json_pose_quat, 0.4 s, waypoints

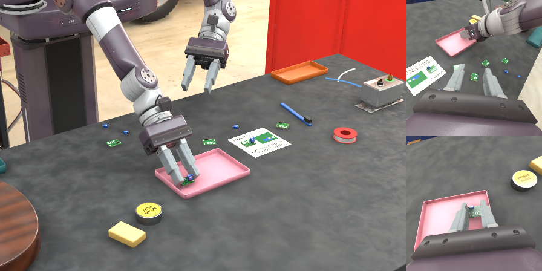R 732 -177 882, 77 -4 -64, -7 -100 -1, 29. L 546 3 969, 45 -71 -54, -84 -54 1, 44. Camera 1608 -882 1585, -67 57 -48, 64 77 2
{"right": {"position": [0.732, -0.177, 0.882], "rotation": [0.009, 0.904, -0.033, 0.427], "gripper": 0.029}, "left": {"position": [0.546, 0.003, 0.969], "rotation": [0.232, 0.773, -0.418, 0.418], "gripper": 0.044}}

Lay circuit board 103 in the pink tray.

{"right": {"position": [0.731, -0.177, 0.881], "rotation": [0.007, 0.906, -0.034, 0.422], "gripper": 0.039}, "left": {"rotation": [0.232, 0.773, -0.417, 0.418]}}
